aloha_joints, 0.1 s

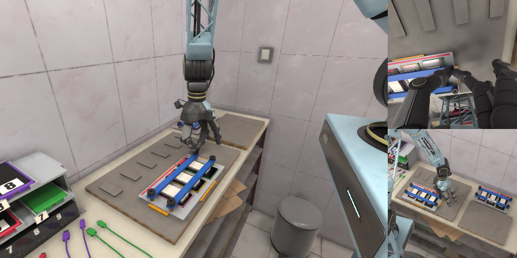R joints -8 38 -33 128 49 27 49, 529 -169 77, 0 1 -100, -39 -92 -1, 0, tips 0 -13 176, 30 98 175, 0 10 178, -30 95 177. Torso joints 481. Camera 309 418 447, 33 -84 -43, -93 -37 1
[-0.144, 0.663, -0.577, 2.236, 0.848, 0.474, 0.849, 0.00, 0.000, -0.013, 0.176, 0.030, 0.098, 0.175, 0.000, 0.010, 0.178, -0.030, 0.095, 0.177, 0.481]

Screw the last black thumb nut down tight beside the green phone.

[-0.151, 0.667, -0.583, 2.238, 0.857, 0.474, 0.876, 0.00, 0.000, 0.009, 0.165, 0.030, 0.098, 0.175, 0.000, -0.024, 0.158, -0.030, 0.095, 0.177, 0.481]
